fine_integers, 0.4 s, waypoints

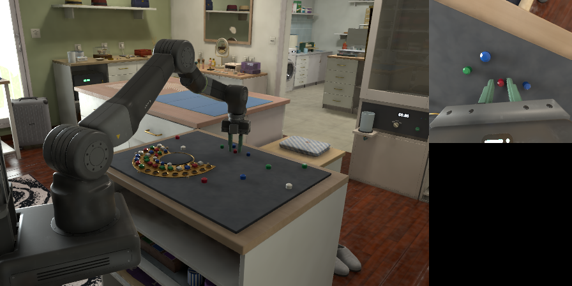R 668 377 28, 0 -1 -100, 75 -66 0, 28. Base. Camera 40 -846 533, 38 86 -33, 92 -39 2
66822,37719,2783,28554,12986,-39,2790,0,0,0

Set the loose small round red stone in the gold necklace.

66824,37701,2765,28625,13019,-36,0,10,-6,0
